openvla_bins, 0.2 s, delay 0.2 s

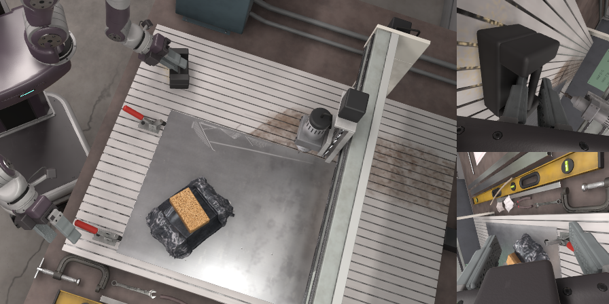R -402 204 1354, 51 70 50, -75 8 65, 94. L -147 -266 1713, 75 40 53, 66 -30 -69, 18. Camera 1563, 11 -36 -93

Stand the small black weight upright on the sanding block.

128 128 128 128 128 128 255 129 126 122 128 128 128 0
